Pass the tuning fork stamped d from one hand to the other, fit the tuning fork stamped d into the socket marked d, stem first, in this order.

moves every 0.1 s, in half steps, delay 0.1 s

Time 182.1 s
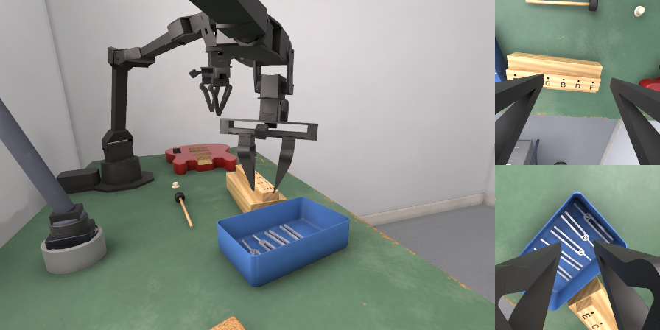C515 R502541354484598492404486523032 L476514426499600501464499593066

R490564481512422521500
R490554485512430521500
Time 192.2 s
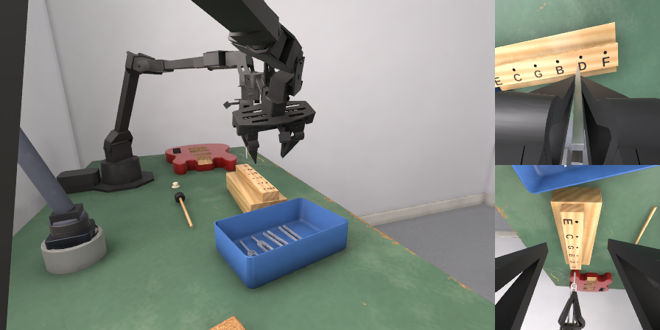C515 R508534388487585552403500475060 L495534438500600493495507600004

hold
hold
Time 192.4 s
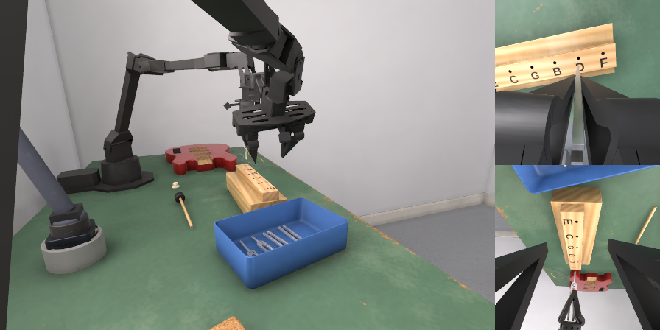C515 R508534388487585552403500475060 L495535438500600494495506600004

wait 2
L498484500499500494500
L496478500499500492500
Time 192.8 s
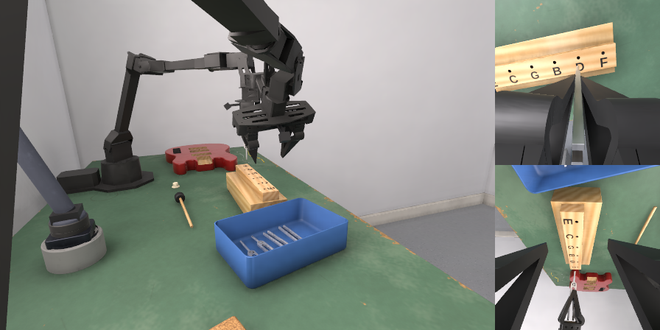C515 R508534388487585552403500475060 L495535438500600494495506600004

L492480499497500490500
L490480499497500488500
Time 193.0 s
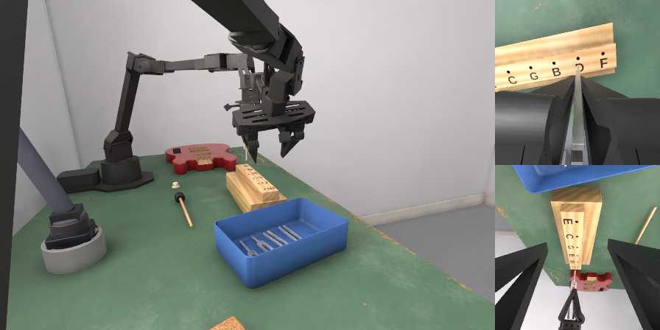C515 R508534388487585552403500475060 L495536438499600494495506600004

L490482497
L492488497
